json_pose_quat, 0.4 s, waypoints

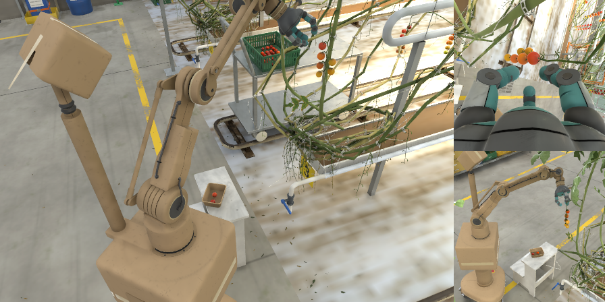R 690 -236 1390, 16 -74 -65, -74 -53 42, 37, tips 0 -29 120, 25 14 120, -25 14 120. Camera -491 -525 1874, 67 37 -65, 44 -90 -6
{"arm": {"position": [0.690, -0.236, 1.390], "rotation": [0.346, 0.842, -0.340, 0.237], "gripper": 0.037, "thumb": [0.000, -0.029, 0.120], "index": [0.025, 0.014, 0.120], "middle": [-0.025, 0.014, 0.120]}}

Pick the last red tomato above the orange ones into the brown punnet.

{"arm": {"position": [0.704, -0.286, 1.361], "rotation": [0.347, 0.841, -0.339, 0.240], "thumb": [0.000, -0.028, 0.120], "index": [0.024, 0.014, 0.120], "middle": [-0.024, 0.014, 0.120]}}
